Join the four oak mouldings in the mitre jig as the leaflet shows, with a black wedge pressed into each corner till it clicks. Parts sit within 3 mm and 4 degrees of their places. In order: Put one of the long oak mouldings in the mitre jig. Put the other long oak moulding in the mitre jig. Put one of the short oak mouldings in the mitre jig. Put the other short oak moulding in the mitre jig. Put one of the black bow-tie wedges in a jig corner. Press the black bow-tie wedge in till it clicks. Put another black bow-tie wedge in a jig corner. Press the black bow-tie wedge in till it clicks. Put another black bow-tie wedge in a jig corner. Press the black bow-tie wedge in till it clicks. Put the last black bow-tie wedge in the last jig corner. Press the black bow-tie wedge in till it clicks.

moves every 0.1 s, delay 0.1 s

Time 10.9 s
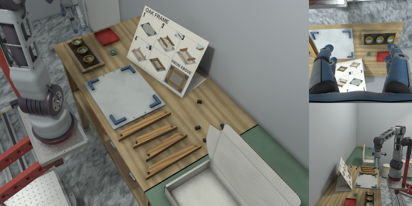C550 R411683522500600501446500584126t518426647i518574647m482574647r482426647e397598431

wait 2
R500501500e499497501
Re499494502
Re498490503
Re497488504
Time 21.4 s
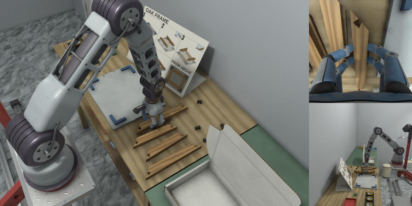C550 R500755441500600500445500583028t518478646i518522646m482522646r482478646e476605418

R485468511500511500500
R471478521499521500500
R460491529499529500500
R456497532500532499500
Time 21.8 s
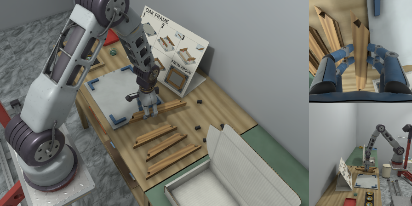C550 R490746449500600500467500595028t518478646i518522646m482522646r482478646e465598419

R455499532500532499500
R455500532500532500500
R456500532500533500500
R456500532501533500500
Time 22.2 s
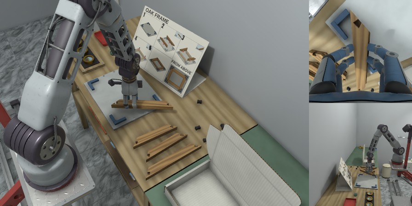C550 R469746463501600499518501598028t518478646i518522646m482522646r482478646e453598427

R455500532501533500500
R455500532501533500500
R456499532500533500500
R456500532500533500500
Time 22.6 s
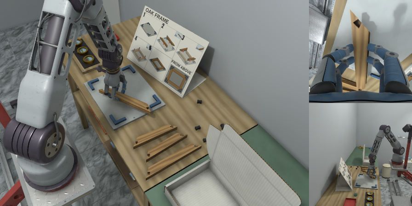C550 R453746474501600500555500584028t518478646i518522646m482522646r482478646e441599434

R459502530500530500500
R465505525500526500500
R476509518501519500500
R487513509501510500500
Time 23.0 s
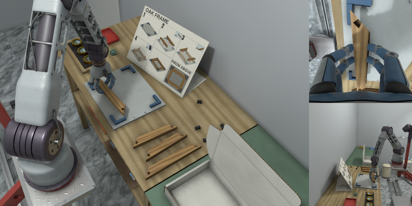C550 R439748484501600500581500559028t518478646i518522646m482522646r482478646e431603440

R495512503500504501500
hold
R500501500500500500500
hold
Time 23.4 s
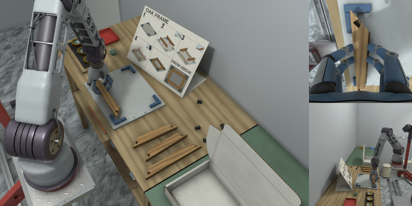C550 R438751485500600500583500556028t518478646i518522646m482522646r482478646e431605442

hold
R498503501
R497506502
R498508502
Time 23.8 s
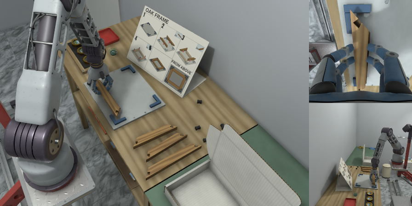C550 R437753486500600500583500556028t518478646i518522646m482522646r482478646e430606443

R499507500
R501505499
R501502498
R502501497
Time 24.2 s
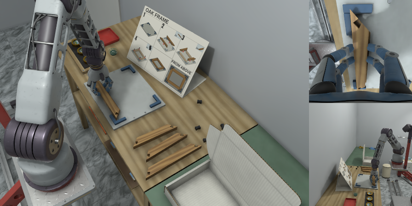C550 R437754485500600500583500556028t518479646i518522646m482522646r482478646e431607444

R502502497
R501503498
R500504499
R498504499
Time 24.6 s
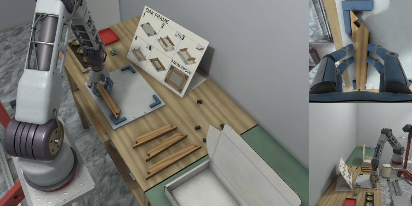C550 R438756485500600500583500556028t518478646i518522646m482522646r482478646e431608444

R498504499
R497502499
R498501500
Ri500475490r500525490
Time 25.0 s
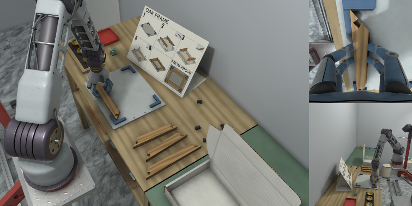C550 R437757484500600500583500556028t518479646i518522646m482522646r482478646e431609445

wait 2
Rt500509497i500486496m500486496r500513496
Rt500499500i500499500m500499500r500501500
R500500500i500501500m500501500r500499500
R500499500
R500493500t500500499m500501500r500500499
R501485499t500499500i500501500r500499500
R507477491500496500500t500495500i500504500m500504500r500495500
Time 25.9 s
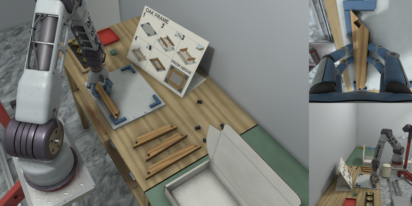C550 R437755484500600500583500556033t518476646i518525647m482524647r482476646e430607443

R515476480500491500500t500491501i500508500m500508500r500492500
R526484467500484500500
R534494457500480500500t500496500
R539500450500477500500
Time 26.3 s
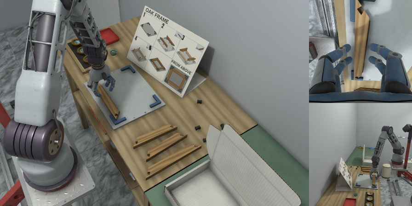C550 R444747475500600500573500568048t518468647i518532647m482531647r482469647e437599435

R539500449500476500500
R540499450500476500500
R539500449499476500500
R539500449499476500500
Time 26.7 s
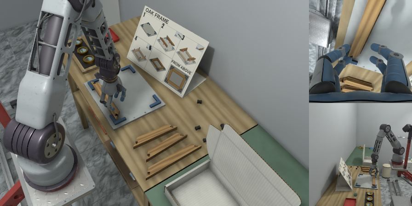C550 R460747455500600501547499588049t518468646i518533647m482532647r482468646e450595426

R539500450499476500500
R540500450500476500500
R539500449500476500500
R539500449500476500500
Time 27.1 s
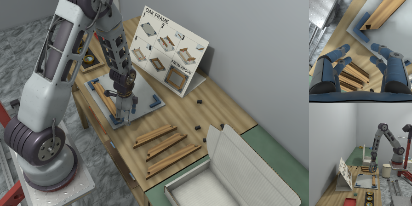C550 R477747435500600501516499599049t518468646i518533647m482532647r482468646e464593414

R539500450499476499500
R540500450499476499500
R539500450500476500500
R539501450500476500500
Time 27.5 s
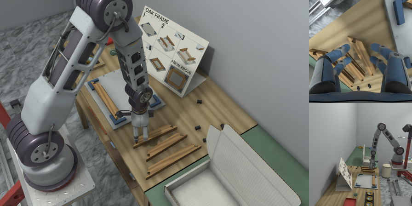C550 R492747414500600500483500599049t518468646i518533647m482532647r482468646e476593399

R538501451500477500500
R535501456499479499500
R530501463499482499500
R521501474499487499500
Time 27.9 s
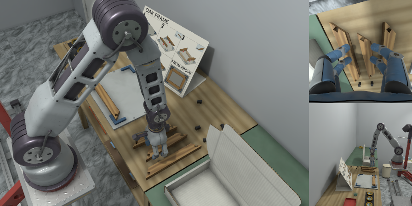C550 R507748396500600500454500589049t518468646i518533647m482532647r482468646e485594385

R514501482500491500500
R507500491
hold
hold
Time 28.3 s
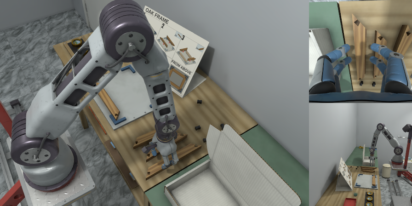C550 R512748389500600500445499583049t518468646i518533647m482532647r482468646e487595381

hold
R499507500
R499514499
R499521499
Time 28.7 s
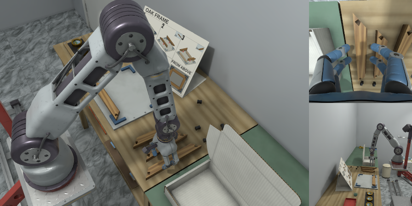C550 R512750389500600500445500584049t518468646i518533647m482532647r482468646e489597382

R499523499t500501500i500498500m500498500r500502500
R499522500t500505500i500495500m500495500r500505500
R499517500m500495500
R499509500t500505500i500495500m500495500r500505500
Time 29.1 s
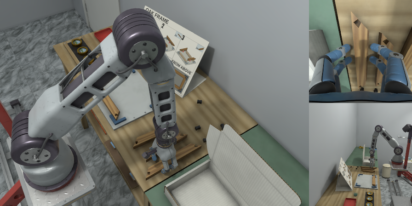C550 R512758389500600500445500584043t518471646i518530647m482530647r482470647e495604384

Rt500505500i500495500m500495500r500505500
Rt500505500i500495500m500495500r500505500
Rt500505500i500495500m500495500r500505500
Rt500499500i500495500m500495500r500505500
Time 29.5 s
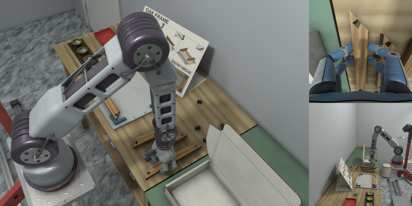C550 R512760389500600500445500584032t518476647i518524647m482524647r482476647e495604384

Rt500503499i500495499m500495499r500505499
Rt500511497i500486495m500485495r500514495
R500500500500499500500t500518493i500477490m500476490r500524490
Rt500519493i500474489m500473489r500526489
Rm500474489
R500495500
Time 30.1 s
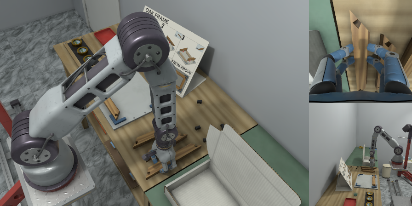C550 R512760389500600500444500583028t518478646i518522646m482522646r482478646e495604384

R500488500
R500477503500499500500
R499466509500496500500
R495467523500490500500
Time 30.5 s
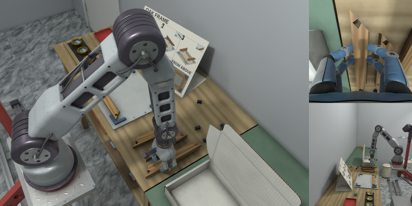C550 R512753390500600500444500583028t518478646i518522646m482522646r482478646e489598383

R491480542500481500500
R488493557500475500500
R487498562500472500500
R486499562500472500500
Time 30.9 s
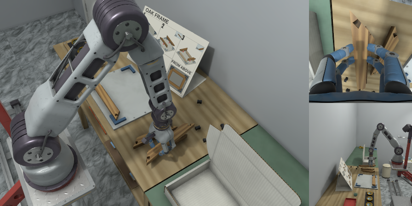C550 R508746407500600500424500564028t518478646i518522646m482522646r482478646e480594396

R487500563501472500500
R486500563501472500500
R486500563501472500500
R486500563501472500500
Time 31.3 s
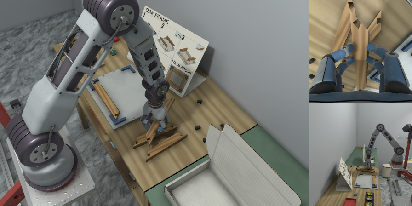C550 R502746432500600499405500530028t518478646i518522646m482522646r482478646e473597411

R486500563501472500500
R487500563501472500500
R487500563501471501500
R487500562501472501500
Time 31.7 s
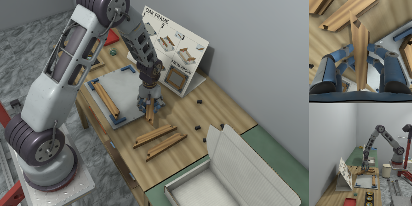C550 R496746458501600499400500491028t518478646i518522646m482522646r482478646e466602424

R486500562501472500500
R487501557501475500500
R489504550501478500500
R493509535501484500500
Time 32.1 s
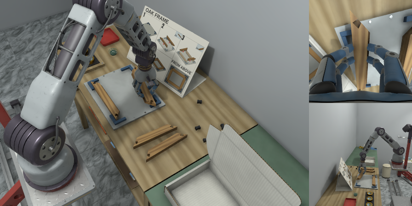C550 R490747482500600499411500455028t518478646i518522646m482522646r482478646e461610435

R496513519501491500500
R499513506
hold
hold
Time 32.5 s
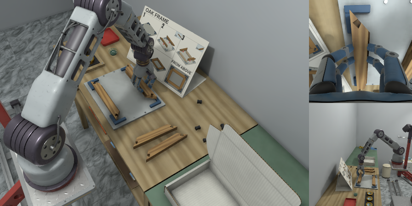C550 R489751489500600500417500445028t518478646i518522646m482522646r482478646e461614439

hold
hold
R501502498
R502505497
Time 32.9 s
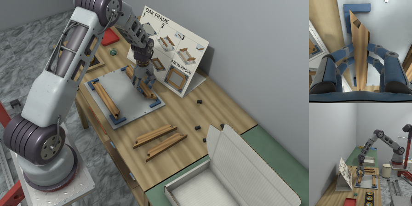C550 R489751489500600500416500445028t518478646i518522646m482522646r482478646e461614438

R502507497
R501507499
R500505501
R499503502
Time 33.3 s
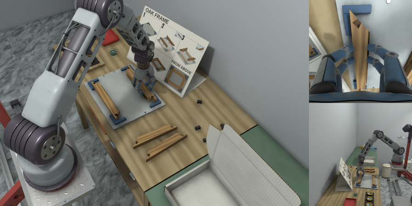C550 R489754488500600500416500445028t519478646i518522646m482522646r482478646e462616439

R498501503
R498501503
R499502502
R500504501
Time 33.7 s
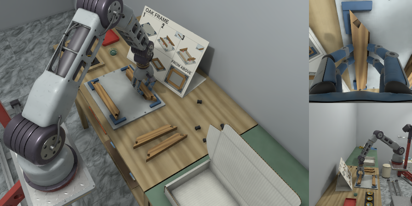C550 R489755489500600500416500445028t519478646i518522646m482522646r482478646e461617440

R501504501
R502504500
R502502500
R502502500
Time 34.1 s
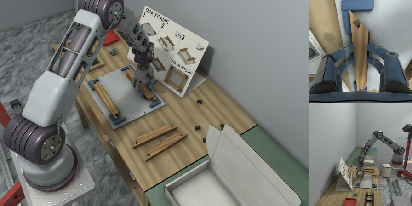C550 R489757489500600500416500445028t519478646i518522646m482522646r482478646e462618440

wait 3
Rt500509497i500487496m500487496r500513496
Rt501500500i500499500m500499500r500501500
Rt500499500i500501500m500501500r500499500
R501498500
R500492500t500499500r500499500
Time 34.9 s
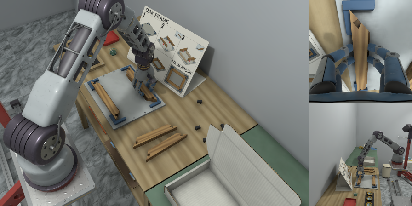C550 R490756489500600500416500445032t519476646i518524646m482524647r482476646e462618440

R501485499500501500500t500499500i500500499m500500499
R503479489500506500500t500495500i500504500m500504500r500495500
R507477476500513500500t500492500i500508500m500509500r500492500
R510484458500522500500
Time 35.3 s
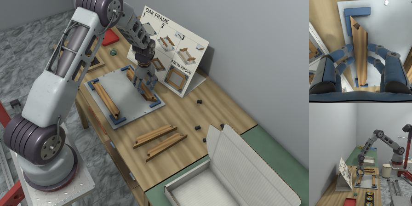C550 R491749485500600500412500452040t519471646i518527646m482528646r482472646e462611436

R513494447500529500500m500505500
R515500439499533500500
R516500438499534500500
R516500438499534500500
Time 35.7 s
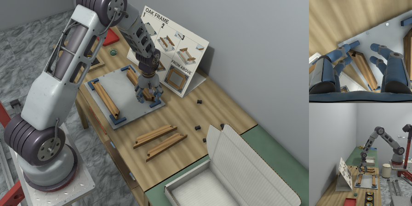C550 R498747459500600500400500500048t519468646i518532646m482532646r482468646e467604424

R516500438500534500500
R516499438500534500500
R516500438500534500500
R515500439499534500500
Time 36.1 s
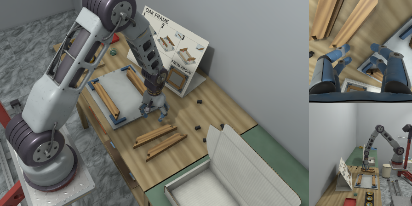C550 R505747434500600501411500546048t519468646i518532646m482532646r482468646e475599411

R515501441499533500500
R514501447499529500500
R511501456499524500500
R508501468499517500500
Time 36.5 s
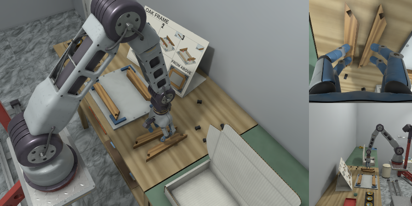C550 R510748414500600500435500576048t519468646i518532646m482532646r482468646e481597399

R505500479500512500500
R503500489500506500500
R501500496
hold
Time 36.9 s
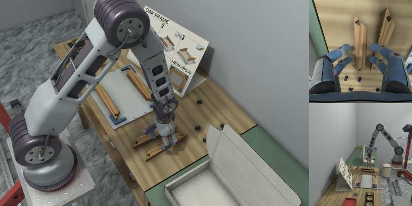C550 R511748410500600500441500581048t519468646i518532646m482532646r482468646e483597395

hold
hold
R499507500
R499514499
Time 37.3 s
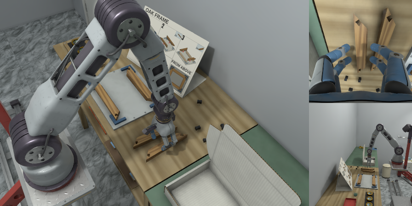C550 R511749410500600500441500581048t519468646i518532646m482532646r482468646e484597395

R499521499
R499523499t500501500i500499500m500499500r500501500
R499522500t500505500i500496500m500495500r500505500
R499516500
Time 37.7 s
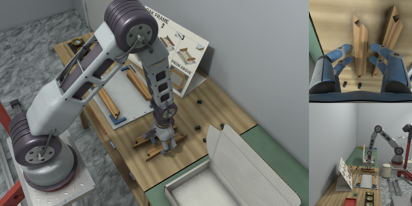C550 R511757409500600500441500581046t519469646i518531646m482531646r482469646e489604398

R500508500t500505500i500496500m500495500r500505500
Rt500504500i500496500m500495500r500505500
Rt500504500i500496500m500495500r500505500
Rt500504500i500496500m500495500r500505500
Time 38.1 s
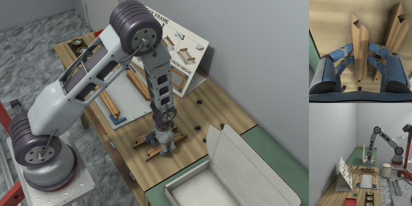C550 R511760409500600500441500581035t519475646i518526646m482525646r482475646e490606399

Rt500504500i500496500m500495500r500504500
Rt499500500i500496500m500501500r500499500
Rt500504499i500495499m500494498r500506498
Rt500511496i500485495m500483494r500516494
Rt500518493i500476491m500474490r500526490
R500496500t500518493i500475490m500474489r500526489
R500488500m500474490r500525490
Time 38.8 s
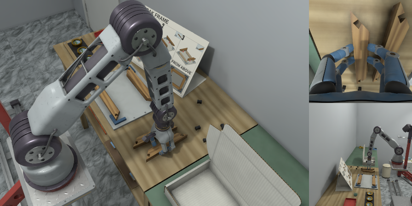C550 R511760409500600500441500581028t518478646i518523646m482523646r482478646e490605399

R499477503500502500500
R496467508500506500500
R491468517500514500500
R484479528500524500500
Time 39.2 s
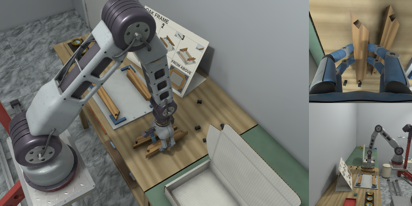C550 R509748413500600500448500586028t519479646i518523646m482522646r482478646e482596397

R480493537500532500500
R478498540500534500500
R478500540500534501500
R478500540500534501500
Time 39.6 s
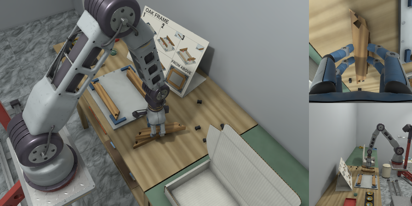C550 R502746426500600500485500599028t519479646i518523646m482522646r482478646e474596407

R478500540500535500500
R478499540500535500500
R477500540500534500500
R478500540500534500500
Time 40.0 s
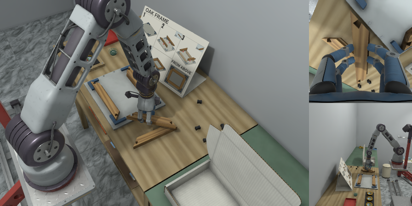C550 R492746442500600499533501595028t519479646i518523646m482522646r482478646e467597417

R478500540500534500500
R479500540501535500500
R478500540501535500500
R478500539500534500500
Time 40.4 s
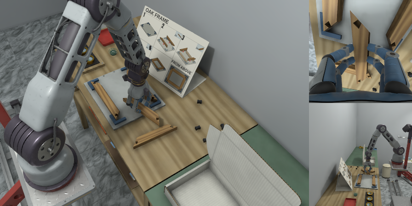C550 R483746458500600500572500569028t519479646i518523646m482522646r482478646e459599425

R478500540500534500500
R478500540500534500500
R478499540501535499500
R478500539500535499500
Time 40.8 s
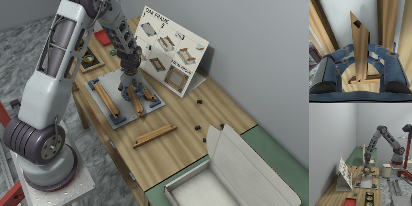C550 R473746476500600500598500522028t519479646i518523646m482522646r482478646e452603433

R478500539500534500500
R478500540500534500500
R478500540501534500500
R478500540501534500500
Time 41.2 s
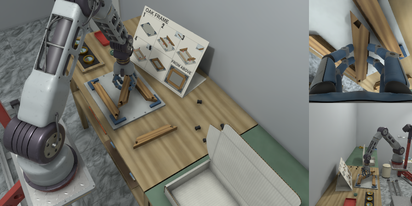C550 R465746490500600499598500481028t519479646i518523646m482522646r482478646e445607440

R478500540500534500500
R478499540500535500500
R479500539500534500500
R480500536501532500500
